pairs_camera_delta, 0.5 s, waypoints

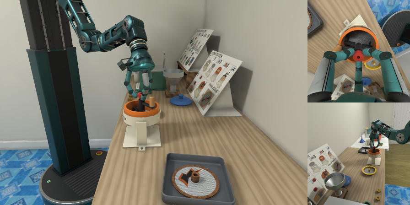R -46 -29 727, 0 93 36, -40 -33 85, 25, tips 0 -22 152, 17 10 152, -17 10 152. Base. Camera 412, 0 -93 -36

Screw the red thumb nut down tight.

position x=+0 y=+1 z=+0 rotation rx=+0.1 ry=+53.9 rz=+21.5 grip=-19 thumb thumb_x=+0 thumb_y=+21 thumb_z=-10 index index_x=-24 index_y=-14 index_z=-15 middle middle_x=+25 middle_y=-15 middle_z=-16 | base forward=+0 left=+0 turn_left=+0.0
